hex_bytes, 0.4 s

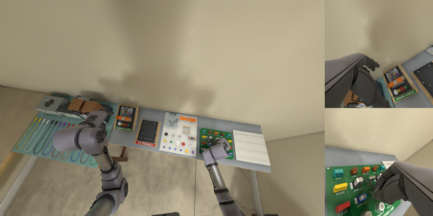R 398 838 108, 0 100 0, 86 0 51, 3, tips 15 38 125, 21 56 125, 5 56 125, -11 40 66, -27 38 59. L -290 556 178, -7 100 6, -5 6 -100, 96, tips 15 12 123, 26 -105 124, 5 -106 125, -16 -106 122, -40 -102 103. Base. Head -6 64. Camera 930, 0 90 43, 100 0 0

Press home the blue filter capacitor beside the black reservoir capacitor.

8C078F919800800800F8A800800800800800800800800800800800800800800800800800800800800800000800800800800800800800800800800800800800800800800800800800800
